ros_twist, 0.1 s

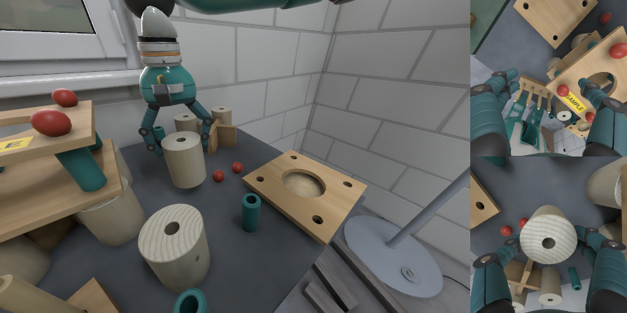R 455 -193 135, 1 -1 -100, 50 87 -1, 73, tips 0 -46 146, 12 44 146, -12 44 147. L 511 182 297, 1 0 -100, 58 -81 1, 96, tips 0 57 146, 12 -56 147, -12 -55 147. Base. Head -46 34. Camera 170 -63 303, 58 -59 -57, -72 -70 0

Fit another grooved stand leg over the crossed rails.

right_twist: {linear: {x: 0.033, y: -0.228, z: 0.086}, angular: {x: -0.12, y: -0.07, z: 1.29}}
right_gripper: {position: 0.058}
right_thumb: {thumb_x: 0.000, thumb_y: 0.000, thumb_z: 0.000}
right_index: {index_x: 0.000, index_y: 0.000, index_z: 0.000}
right_middle: {middle_x: 0.000, middle_y: 0.000, middle_z: 0.000}
left_twist: {linear: {x: 0.000, y: 0.000, z: 0.000}, angular: {x: 0.00, y: 0.00, z: 0.00}}
left_gripper: {position: 0.096}
left_thumb: {thumb_x: 0.000, thumb_y: 0.000, thumb_z: 0.000}
left_index: {index_x: 0.000, index_y: 0.000, index_z: 0.000}
left_middle: {middle_x: 0.000, middle_y: 0.000, middle_z: 0.000}
cmd_vel: {linear: {x: 0.000, y: 0.000}, angular: {z: 0.00}}
head: {pan: 0.00, tilt: 0.00}
